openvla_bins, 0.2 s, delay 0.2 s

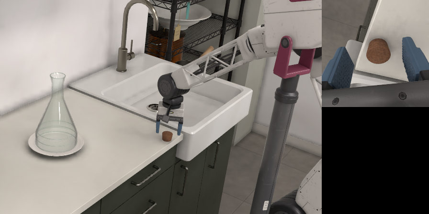R 29 85 2043, -10 89 44, -99 -11 -2, 70. Camera 1933, 10 -89 -44

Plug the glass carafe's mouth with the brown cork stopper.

128 129 136 128 128 128 169
